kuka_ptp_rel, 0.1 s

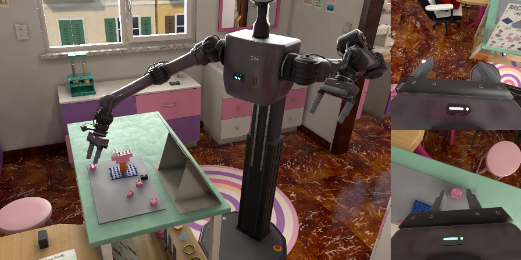R joints 40 51 -45 46 -46 -13 -113, 603 -511 65, 42 -3 -91, -8 -100 0, 50. L joints 92 144 -45 146 -78 40 -94, 258 416 466, 55 -11 -83, -34 -93 -10, 110. Torso joints 866. Base. Camera 1404 782 961, -69 -57 -45, -64 76 2

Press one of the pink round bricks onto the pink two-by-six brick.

R: PTP_REL {A1 0.03, A2 -0.03, A3 -0.02, A4 -0.07, A5 0.00, A6 0.02, A7 -0.03}
